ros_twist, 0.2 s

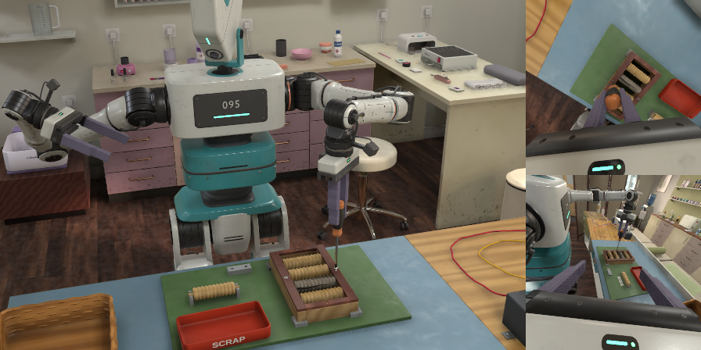R 265 -317 353, 32 86 -40, 94 -32 7, 128. L 501 190 209, 1 0 -100, 72 -70 1, 30. Base. Camera 1748 -248 927, -89 18 -42, 21 98 -3

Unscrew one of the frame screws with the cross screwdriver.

right_twist: {linear: {x: 0.000, y: 0.000, z: 0.000}, angular: {x: 0.00, y: 0.00, z: 0.00}}
right_gripper: {position: 0.128}
left_twist: {linear: {x: 0.002, y: -0.004, z: 0.000}, angular: {x: -0.01, y: 0.00, z: 1.99}}
left_gripper: {position: 0.000}
cmd_vel: {linear: {x: 0.000, y: 0.000}, angular: {z: 0.00}}
